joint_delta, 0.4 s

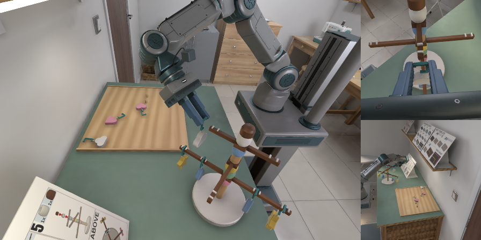R joints -1 44 38 75 24 84 68, 481 354 296, -60 51 -62, 64 76 1, 22. Torso joints 543. Base. Camera 587 721 597, -10 -76 -64, -99 6 8

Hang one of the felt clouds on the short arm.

R490493505523511476503478 B500500500
